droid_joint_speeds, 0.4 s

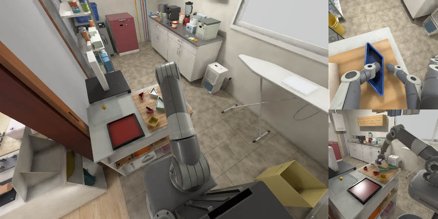R joints 8 58 -18 75 30 23 57, 825 -259 44, 48 -17 -86, -29 -96 3, 15, tips 0 -20 176, 30 122 159, 0 18 178, -30 122 159. Torso joints 792. Base. Camera 10 127 814, 57 -24 -79, -39 -92 0

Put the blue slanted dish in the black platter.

[0.00, 0.01, 0.00, -0.01, 0.00, 0.00, 0.00, 0.96, 0.000, 0.012, 0.000, 0.000, -0.001, 0.004, 0.000, -0.011, 0.000, 0.000, -0.004, 0.004, 0.000, 0.000, 0.000, 0.000]
